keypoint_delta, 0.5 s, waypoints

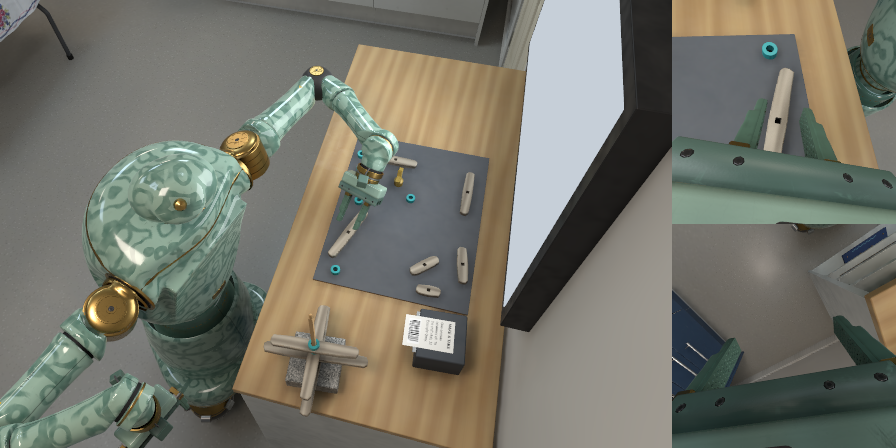R -360 1118 242, 0 100 0, 57 0 82, 110. L 20 1168 775, -38 75 -55, -83 -1 56, 40. Base. Camera 1239, -1 84 55, 100 1 0

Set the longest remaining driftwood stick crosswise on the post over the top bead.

R500500500 L500547500
